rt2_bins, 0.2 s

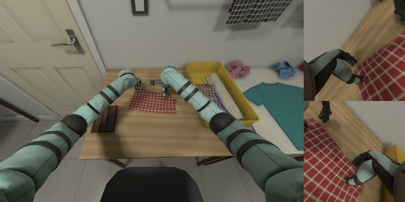R 575 -75 32, -27 5 -96, 95 -17 -27, 46, tips 12 10 105, 18 69 105, 3 69 105. L 635 88 19, 3 0 -100, -99 14 -3, 43, tips 13 -12 104, 18 -67 106, 3 -67 105. Base. Head 0 46. Camera 144 0 550, 59 0 -81, 0 -100 0

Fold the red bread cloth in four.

0 122 129 127 128 129 128 131 129 133 127 128 126 128 128 128 128 128 128 125 128 128 128 119 128 128 128 128 128 128 128 128 128 128 128 128 128 128
